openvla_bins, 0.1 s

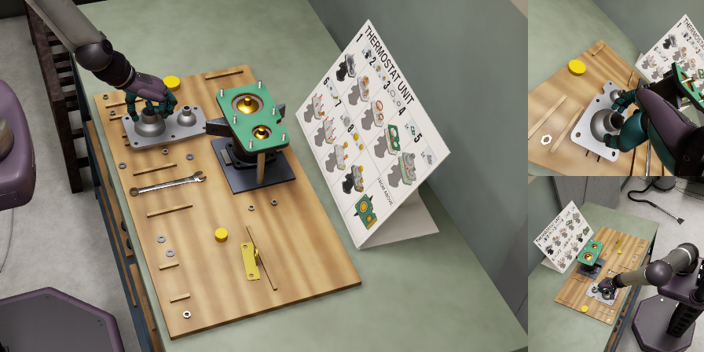R -262 -143 1749, -7 69 72, 93 -21 30, 50, tips 15 14 124, 24 79 125, 6 80 125, -10 41 65, -22 39 60. Base. Camera 2104, 5 -66 -75

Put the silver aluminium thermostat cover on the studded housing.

128 128 128 128 128 128 73 128 131 128 128 125 128 128 125 128 128 128 128 128 128 128 128 128 128
